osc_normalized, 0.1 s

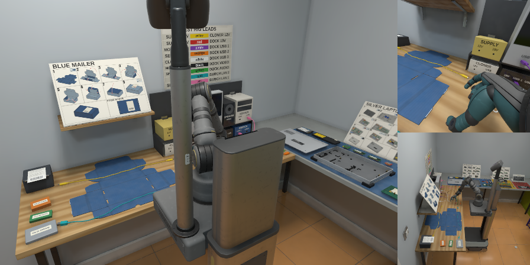R 422 -109 82, 0 57 -82, 100 1 0, 45, tips 12 -1 101, 12 79 102, 5 36 62. Base. Camera -640 434 753, 80 -45 -40, -49 -87 -1

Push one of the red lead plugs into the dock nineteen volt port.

[-0.051, -0.104, -0.057, 0.001, -0.001, 0.006, -0.11, 0.000, 0.000, 0.000, 0.000, 0.000, 0.000, 0.000, 0.000, 0.000, 0.000, 0.000, 0.000]
